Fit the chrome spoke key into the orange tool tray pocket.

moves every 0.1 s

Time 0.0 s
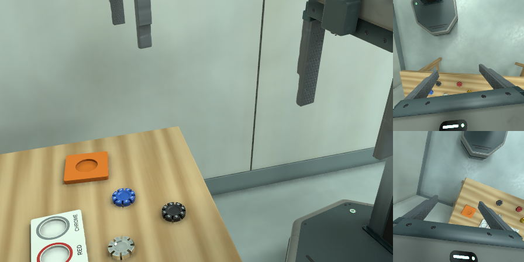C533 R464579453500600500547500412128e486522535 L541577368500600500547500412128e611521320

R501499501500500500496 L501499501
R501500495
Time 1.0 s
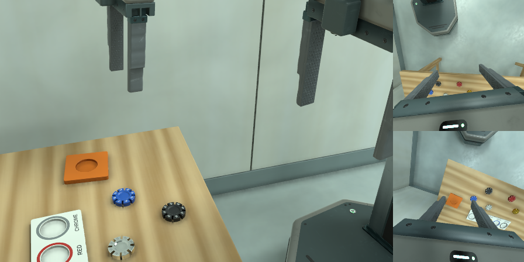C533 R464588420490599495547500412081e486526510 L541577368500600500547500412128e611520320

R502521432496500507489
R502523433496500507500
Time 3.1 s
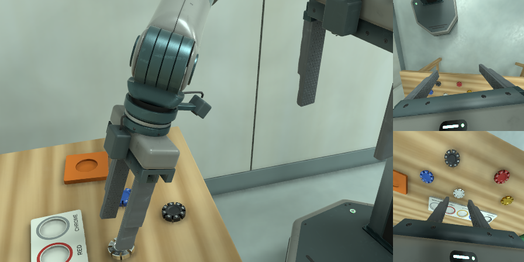C533 R465621366470594484547500412059e507547459 L541577368500600500547500412128e611520320

R501498503
hold
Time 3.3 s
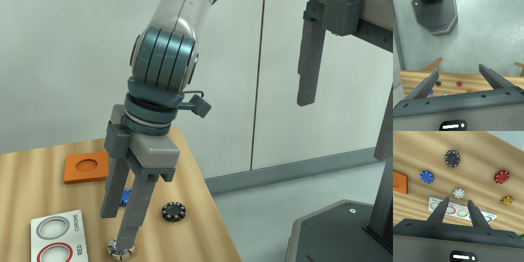C533 R465621366470594484547500412059e507547459 L541577368500600500547500412128e611520320

hold
hold
R501503502
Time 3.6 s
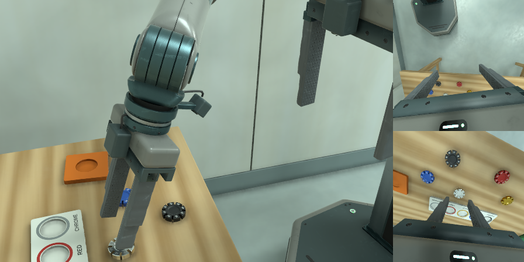C533 R465621366470594484547500412059e507547459 L541577368500600500547500412128e611520320

R501508502
R501514502
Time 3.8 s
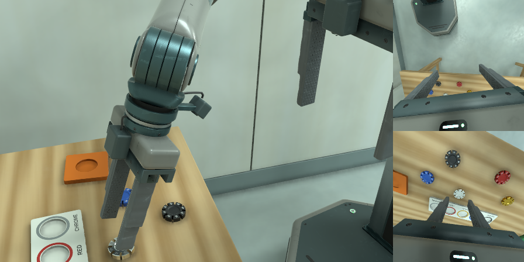C533 R465622366470594484547500412059e507547459 L541577368500600500547500412128e611520320

R501517501
R501517501
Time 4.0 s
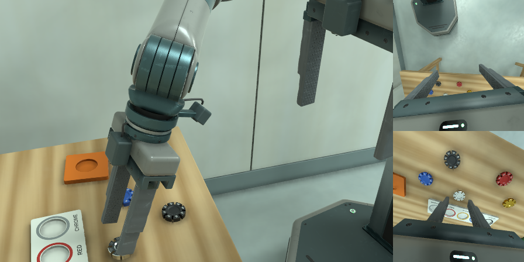C533 R465625366470594484547500412059e507549459 L541577368500600500547500412128e611520320

R501514501
R501509502
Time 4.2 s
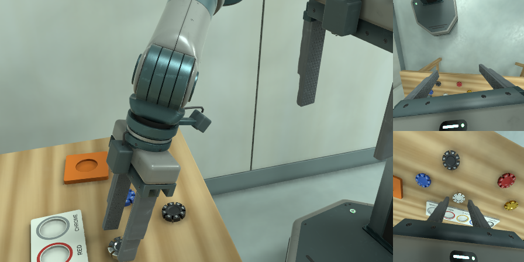C533 R465628366470594484547500412059e508551458 L541577368500600500547500412128e611520320

R501506502
hold
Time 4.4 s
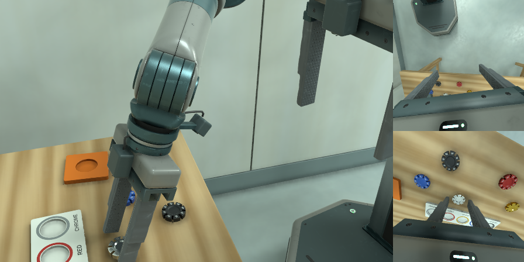C533 R465629366470594484547500412059e508551458 L541577368500600500547500412128e611520320

hold
hold
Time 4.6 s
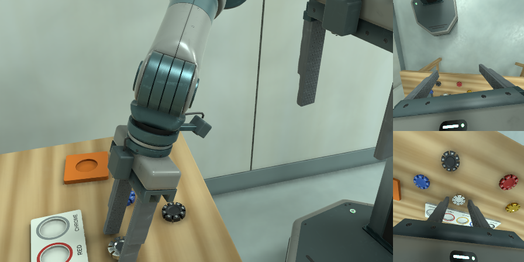C533 R465629366470594484547500412059e508552458 L541577368500600500547500412128e611520320

R500499502499500500460
R500499502499500500460
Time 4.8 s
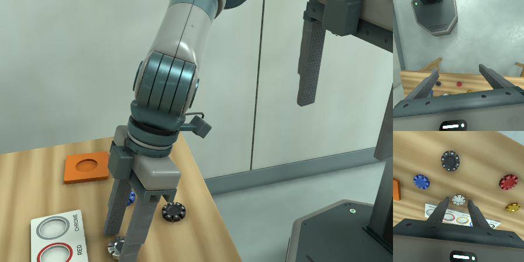C533 R465629366470594484547500412059e508552458 L541577368500600500547500412128e611520320

R500499502500500500460
hold
